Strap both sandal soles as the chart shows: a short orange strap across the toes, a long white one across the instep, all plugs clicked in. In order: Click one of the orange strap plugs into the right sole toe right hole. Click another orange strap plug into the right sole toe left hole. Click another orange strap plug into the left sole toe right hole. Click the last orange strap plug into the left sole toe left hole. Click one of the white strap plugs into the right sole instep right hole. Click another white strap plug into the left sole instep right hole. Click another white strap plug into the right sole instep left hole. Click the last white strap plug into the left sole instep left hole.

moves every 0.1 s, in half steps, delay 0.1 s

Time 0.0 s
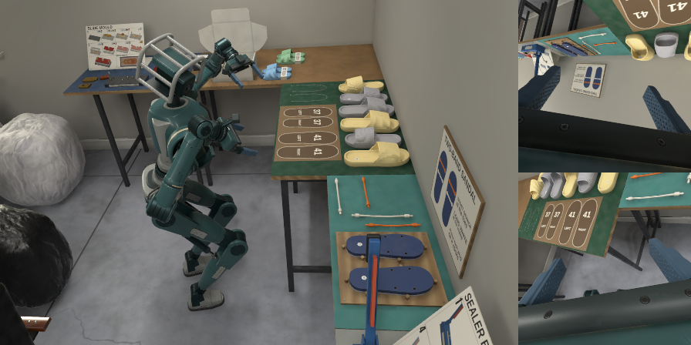C537 R470692559561561550537534413110e395718509 L472692679556555439574500568110e417707766

hold
R500496500 L500496500
R500486500e500486500 L500486500e500486500
R500472500e497472501 L500472500e500472500
R500460500e497458501 L500460500e499458502
R500450500e502452501 L500450500e500452500
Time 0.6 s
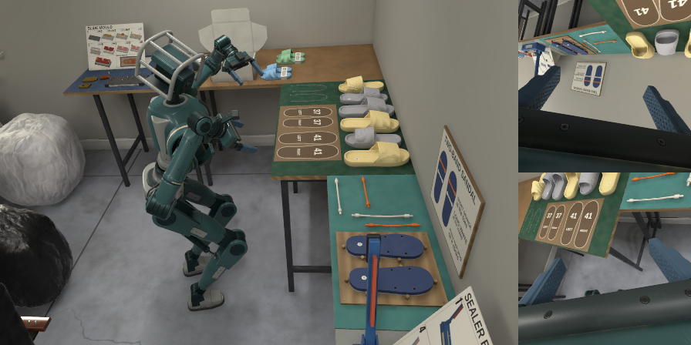C537 R470688559561561550537534414110e396715509 L472688679556555439574500568110e417704766

R500442500e510448497 L500442500e503448499
R500448500e507452498 L500448500e503452497
R500462500e500462500 L500462500e500462500
R500464500e498464499 L500466500e500464500
R500462500e500462500 L500462500e500462500
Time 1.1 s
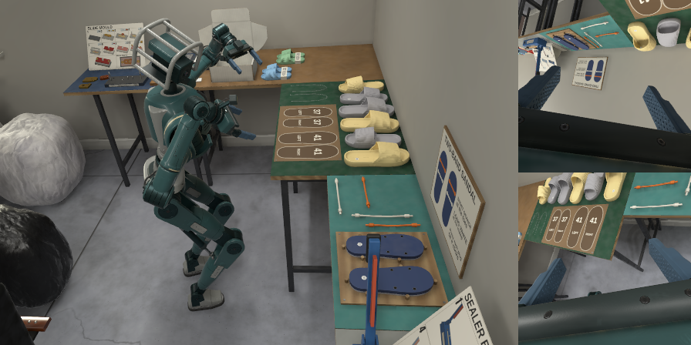C537 R470675559561561550537534413110e397702509 L472675679556556439574500568110e418692766

R500460500e500462500 L500460500e500460500
R500458500e500458500 L500458500e500458500
R500458500e498458499 L500458500e500458500
R500460500e500460500 L500460500e500460500
R500462500e500462500 L500462500e500462500
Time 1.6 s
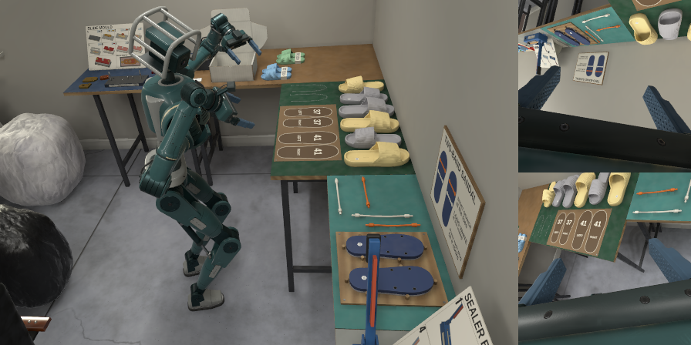C537 R470663559561561550537534413110e397689509 L472663679556555439574500568110e418679766

R500466500e496464500 L500466500e497464501
R500476500e490472503 L500476500e497472503
Re490484503 Le497486503
L500498500
hold
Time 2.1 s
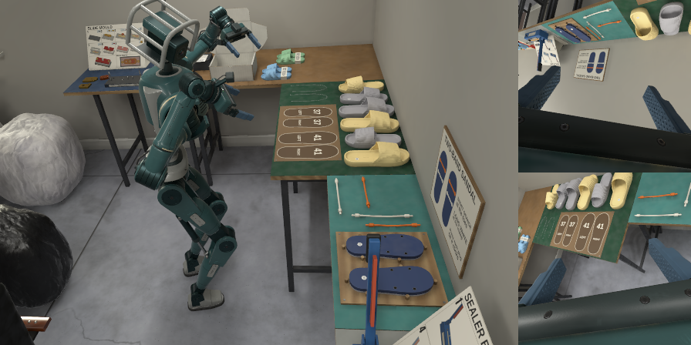C537 R470658559561561550537534413110e395683509 L472658679556555439574500568110e417673766

hold
hold
hold
B500498499
B500494497
B499489494
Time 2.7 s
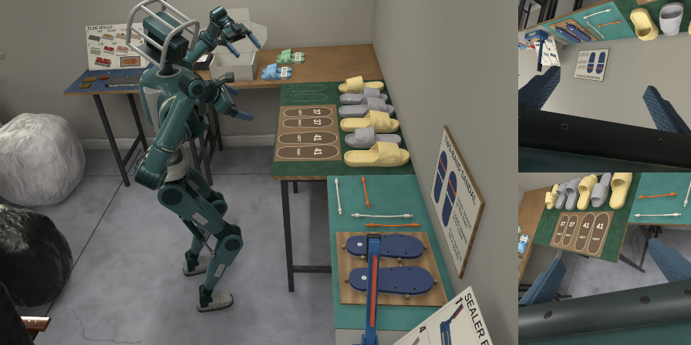C537 R470658558561561550537534413110e395683509 L472658679556555438574500568110e417673766

B499485492
B499481490
B499477488
B498473486
B498470484
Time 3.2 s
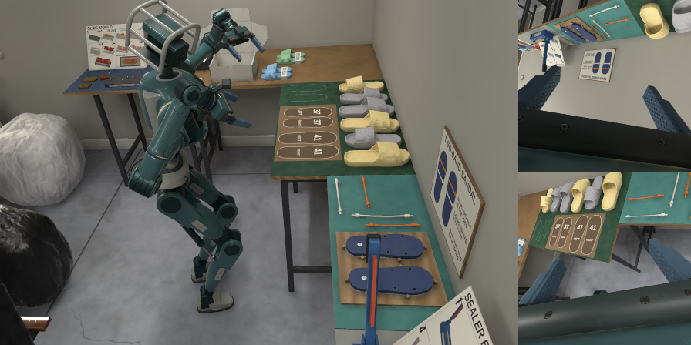C537 R469658546563561548533534412110e393683500 L475658666554555436576500565110e423673757

B497468482
B497466481
B497464481
B498462480
B498461480
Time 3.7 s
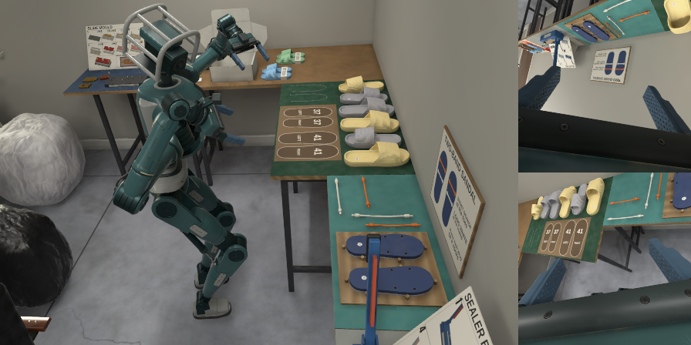C537 R465658522566561543527534410110e386683483 L480658642549555433580500560110e433673737

B497461479
B497462480
B497463480
B497465481
B497466482
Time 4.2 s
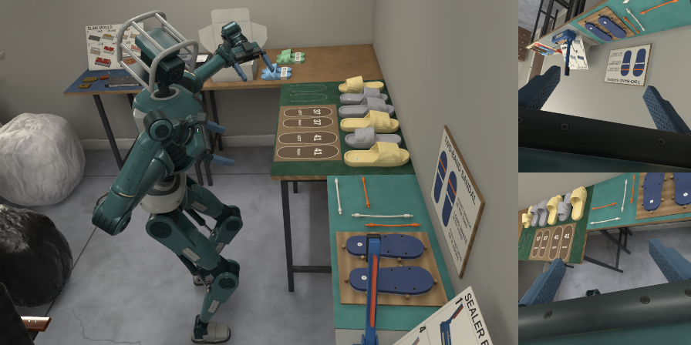C537 R458658494569561538520534408110e376683459 L483658612544555429585500553110e445673708

B498468483
B498471484
B498475486
B499479489
B499482491
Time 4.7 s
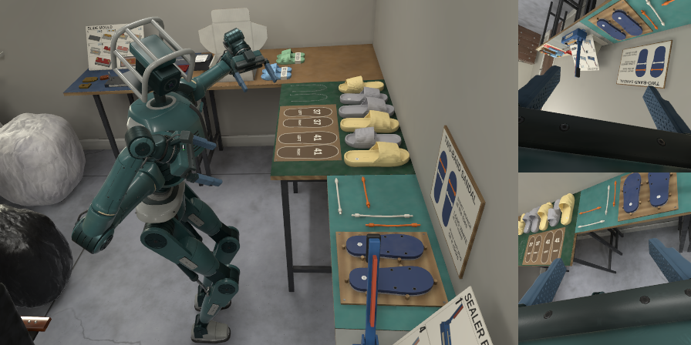C537 R453658476571561534515534407110e369683448 L483658593540556427588500548110e451673692

B499486492
B499490494
hold
B502497499
B507495497
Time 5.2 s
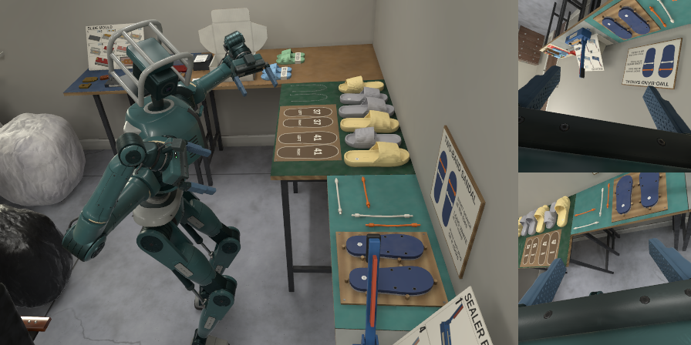C537 R451658470572561533513534407110e366683441 L484658586539555426589500547110e453673684

B513490492
B520484488
B527478485
B533473482
B538470479
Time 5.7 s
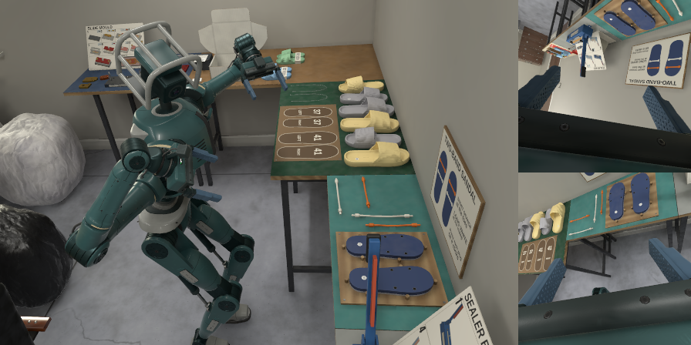C537 R456658460573561530510534406110e370683436 L494658574536555425590500543110e465673676

B541467476
B544464475
B546462474
B547462473
B546463473
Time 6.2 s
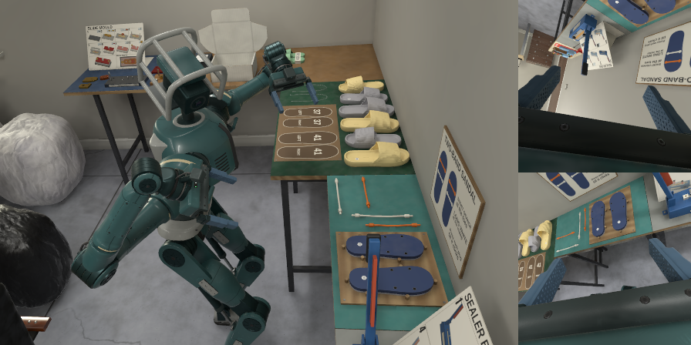C537 R468658434576561523501534406110e380683419 L516658545529555422594500535110e495673650

B544464474
B542465476
B539468478
B535472480
B530477483
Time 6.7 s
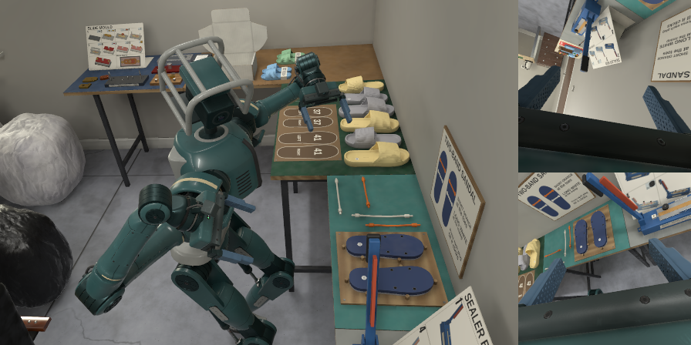C537 R478658408577561516492534406110e388683401 L536658514521556420597500526110e525673619

B524481486
B517486490
B510492494
hold
hold
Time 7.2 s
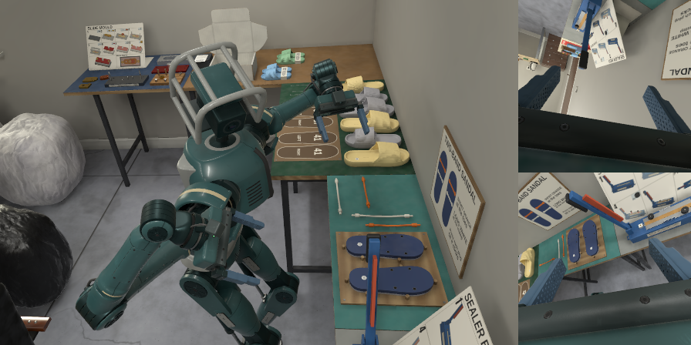C537 R481658396578561513489534407110e392683391 L543658500518556419598500522110e539673604

hold
hold
hold
hold
hold
R504506501506494502500 L511512506498498510500
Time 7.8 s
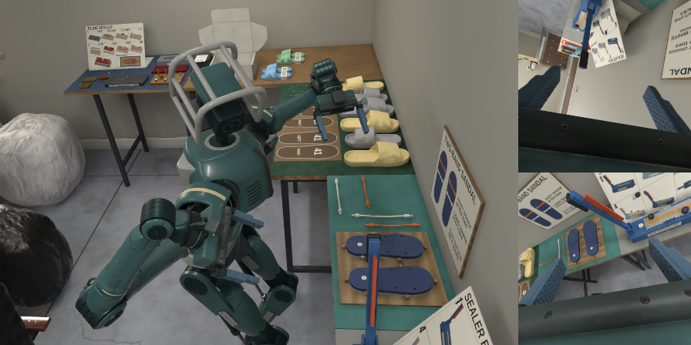C537 R481658397578561513489534407110e392683392 L543658501518555419598500522110e539673604

R508512501511488506497 L523526513493496525486
R516520504519480511500 L540546524486490544500
R521528506526472516500 L554560533480484559482
R524534509529466519500 L562568534477480568500
R524536509531464520495 L561570531473476571491
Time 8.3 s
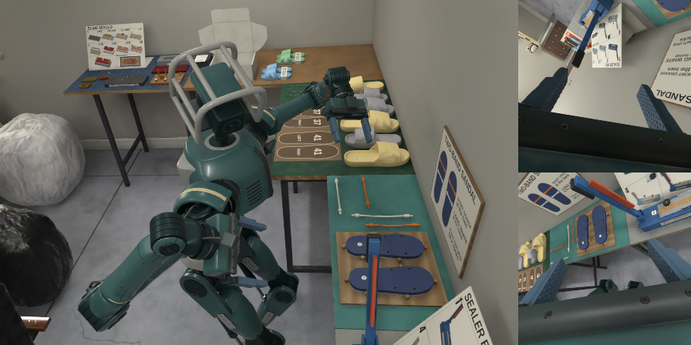C537 R484662398570564532499546411107e395682389 L550667505508551415591531527087e533682611

R523536507533466521500 L559568526471470572500
R523536507533466519500 L556566523470466570492
R525536507535468515500 L551562519470464568500
R527536508537470510495 L547560518470464568493
R530534507542476503500 L543556516472462569500
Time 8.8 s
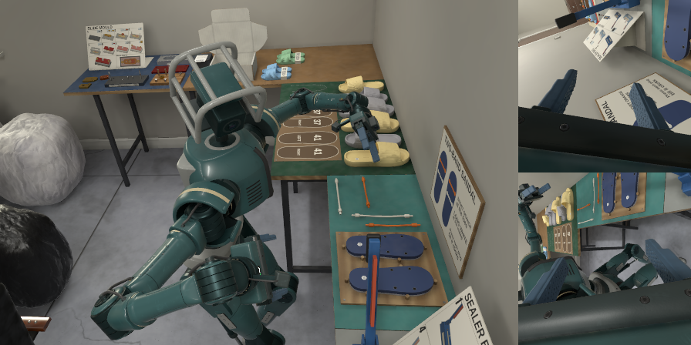C537 R490672400542558570514572432102e406679381 L566685512507530405543585530070e520691622

R533534504546482496497 L540556513473462567494
R533534502548486492500 L534554511473462567500
R533534502548488490497 L532554512470462568494
R533534504549492488500 L529552513470462568500
R533534504548496486496 L527552512472464569494
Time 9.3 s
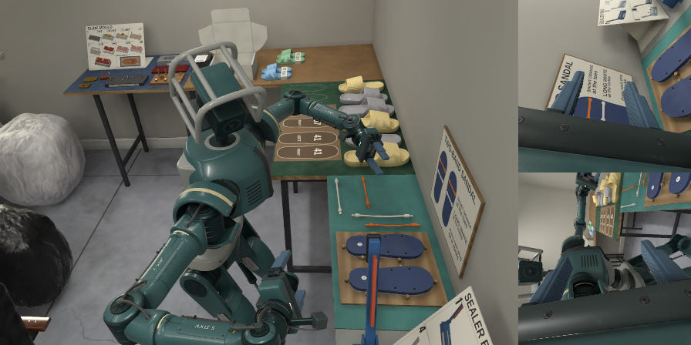C537 R499681401529522593526592471091e413678378 L576699516528514405476597507051e513694626

R533532502546502481500 L524550511472464569500
R534534500544508478496 L521550512472462569495
R535536498544514478500 L520548516472462569500
R535540498543518477494 L518548515470464568495
R538550501538524478500 L515550516473464567500
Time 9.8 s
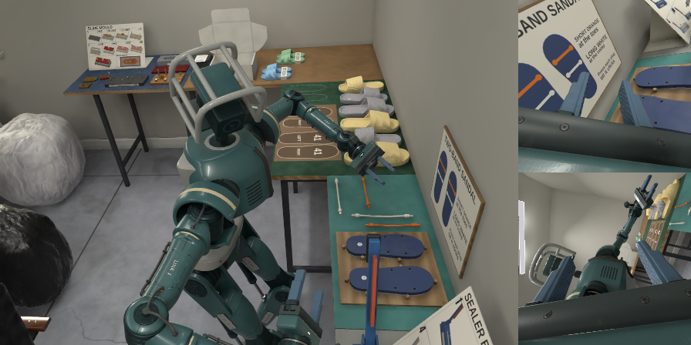C537 R508690402532475592542590510083e422680374 L582713520552515416428561466040e512694626

R543562505530530481491 L511550517475464567495
R543578512514532490500 L509546521475462567500
R540586519496532499492 L507548522477462568500
R531584526476524506500 L504546523479464569500
R523578530461516513494 L502544524479464567500e505498498
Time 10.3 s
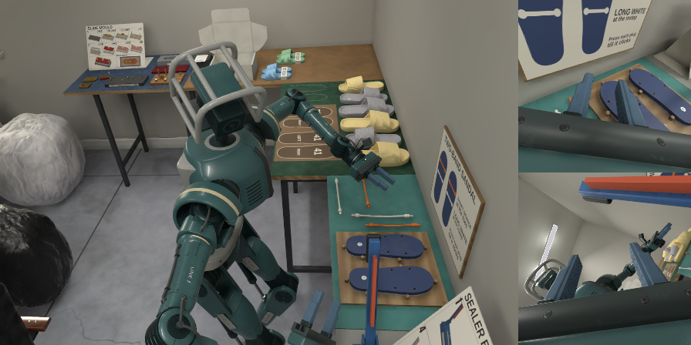C537 R518708404549454574557581513060e433686372 L585726526566533432428499430030e513692626

R514568531451510516500 L499544525481464568500e506500496
R508560531448506515494 L497544526481464568500e506500496
R504554529446504514500 L497540526482464566500
R504550529445504511494 L494540528483464568500
R506546530444506507500 L491536529483464568500
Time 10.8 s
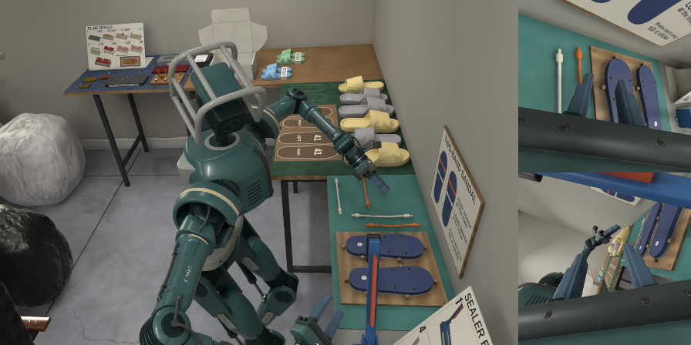C537 R522726413559494581547584472048e429684373 L585738533558560445472452417030e515692625

R510544529443508504494 L491536531483466568500
R517540530444512501500 L489532528481466568500
R523538530446518497500 L488528526479464567500
R534536530450524492500 L486528527479464567500
R545530529453530489500 L486528527479466569500
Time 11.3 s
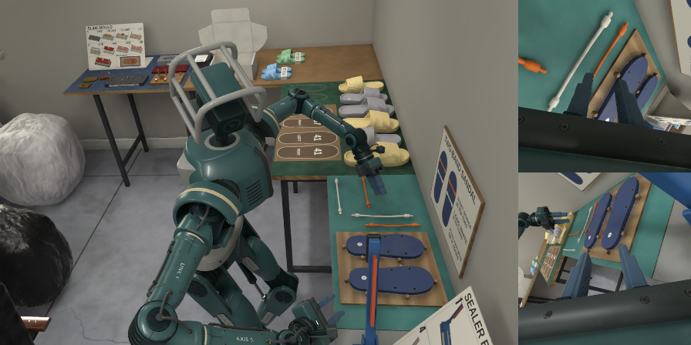C537 R525738421566534567540559430036e424682374 L582747540531579447534439429030e516691624

R558526528458534486500 L486524527475466567500
R570522524464538487500 L488522526474464565500
R578520521466542487500 L488520526474464565500
R583518518467542490500 L489518524472464564500
R582518516470540495500e636548514 L490516522471464560500
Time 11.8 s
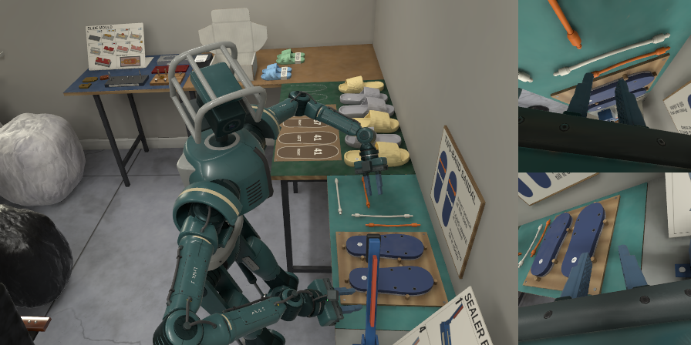C537 R541744428586543528519524405036e439688372 L578753547502575434585464461030e517694623

R577514512471538498500e633542526 L490514520473466554500
R557510508477530498500e603532528 L493510514478476541500
R537508505485520499500 L494506511486484525500
R517504500492512499500 L496502505493492512500
hold
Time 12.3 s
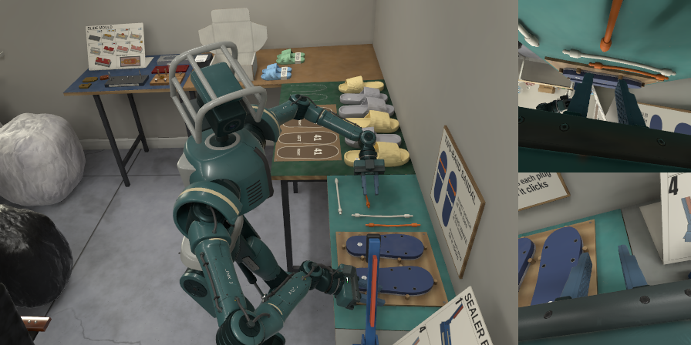C537 R558747432590542493491501400036e468698377 L576756551493558419600498490030e516697623

R500502500
hold
hold
hold
L498506499
L497512501
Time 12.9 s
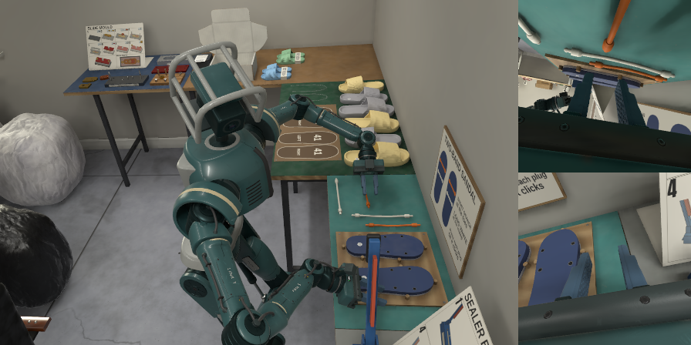C537 R559747432590542490489500401036e469699378 L576756552493557418600500491030e516697623

L495522502
L495528502
L497534503e507506494
L497536501
L498534499
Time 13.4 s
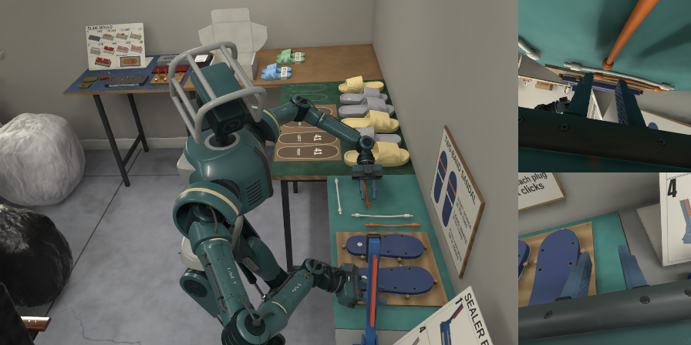C537 R559747432590542490489500401036e469699378 L575763552493557418600500491030e516699622

L497534501
L499524502
L500516500
hold
L500514500
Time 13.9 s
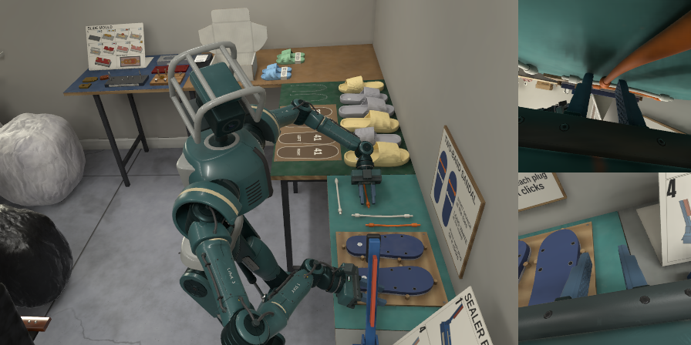C537 R559747432590542490489500401036e469699378 L574767552493556418600500491031e517702621

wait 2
L500510500
L501508503
L501506503
L501502503504502500469
hold
L501502503502500501500
hold
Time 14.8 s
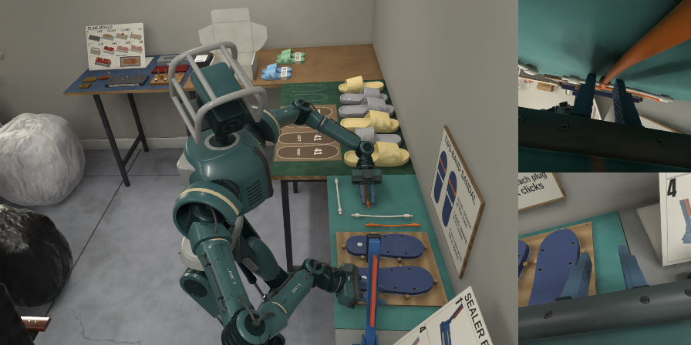C537 R559747432590542490489500401036e469699378 L574767553492557418600500490015e517702621

hold
L497502501500500500500
hold
hold
hold
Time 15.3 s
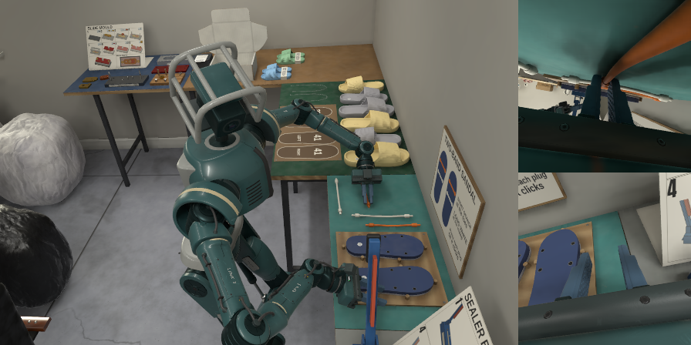C537 R559747432590542490489500401036e469699378 L575767553493557418600500491011e517702621

L500488494503508493500
L502472484504516482500
L507448464506530468500
L509436448508542456500
L510438427511548448500
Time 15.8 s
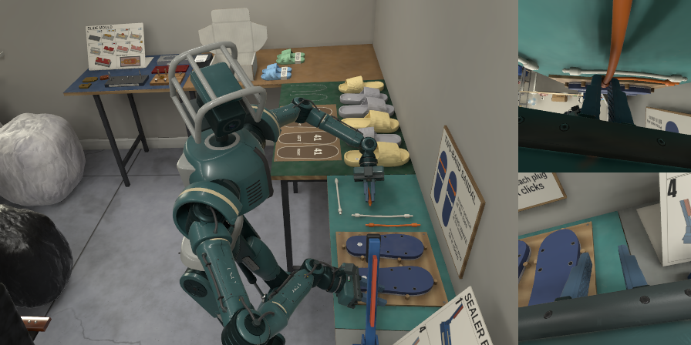C537 R559747432590542490489500401036e469699378 L576758546489563423593480470011e520699620

L513446415511550447500
L512456404511548448500
L513466398510546450500
L511474395509544452500e554504441
L512478393509542454500e557496434
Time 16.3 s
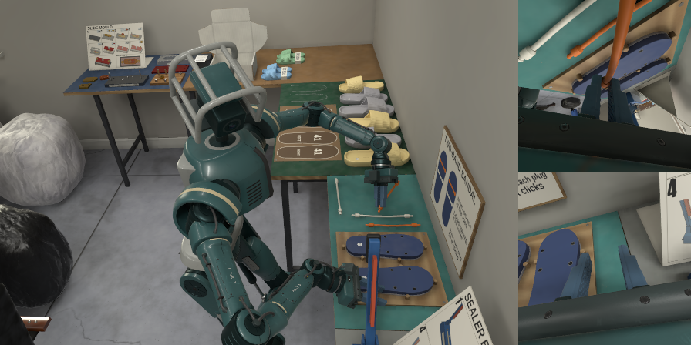C537 R559747432590542490489500401036e469699378 L579749524489574434558451435011e529700611

L511484391508540456500
L511488391508540456500
L511492391508540456500
L511496391508540456500
L509500390509540454500
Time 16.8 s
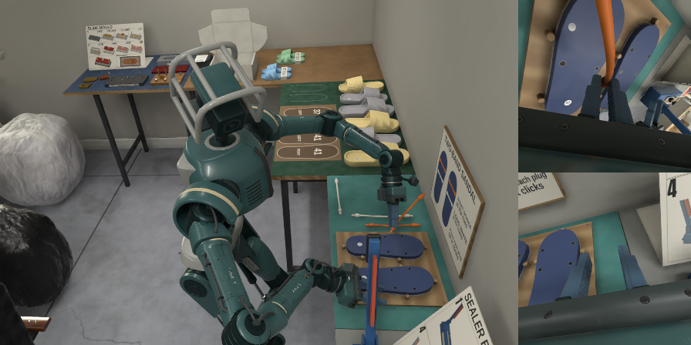C537 R559747432590542490489500401036e469699378 L583746495497582443507444418011e543700591

L509504390509540452500
L508508392509544452500e523488404
L507514396510546450500
L507520402510548446500
L504526410510550444500
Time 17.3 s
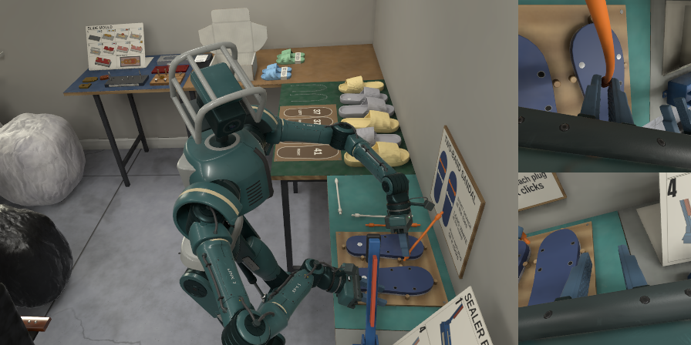C537 R559747432590542490489500401036e469699378 L585748466512585450451461422011e551698565

L503528424510550444500
L500530442509548448500
L501526464507536460500
L501518481503524474500
L501510492502512488500
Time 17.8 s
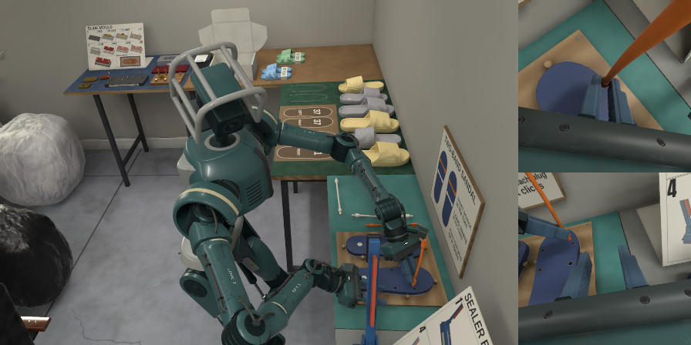C537 R559747432590542490489500401036e469699378 L586755450528581448414497449011e550700549

hold
L500502500500500500500
hold
hold
hold
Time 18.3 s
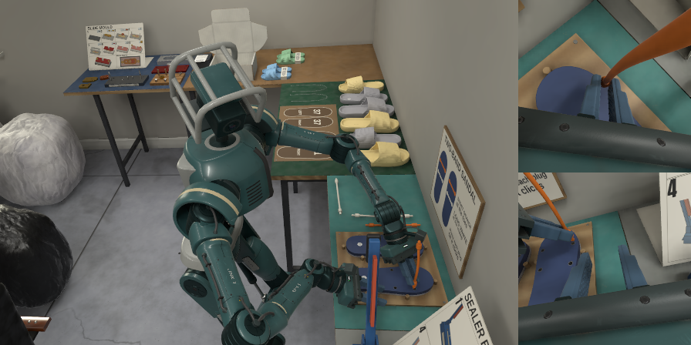C537 R559747432590542490489500401036e469699378 L587755449529580448412501452012e550700548

hold
hold
hold
hold
L503504503
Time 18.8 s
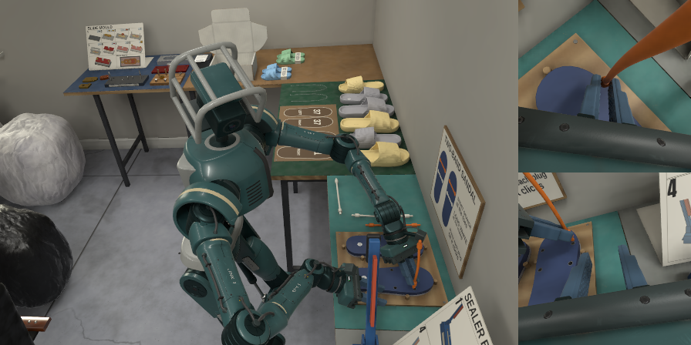C537 R559747432590542490489500401036e469699378 L587755449529580448412500452012e550700548

L506510507
L507514509
L508514507
L505512504
L501512503
